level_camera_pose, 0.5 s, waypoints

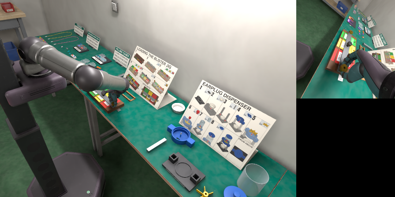R -181 829 994, 0 100 -1, -53 1 85, 19, tips 13 28 124, 24 63 125, 6 62 125, -10 40 59, -21 39 54. Base. Camera 1683, 3 62 79, 100 -5 0
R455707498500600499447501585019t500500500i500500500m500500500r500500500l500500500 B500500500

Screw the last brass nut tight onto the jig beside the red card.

R454707499499600501549500587004t505515496i499491498m500494498r499502496l500502497
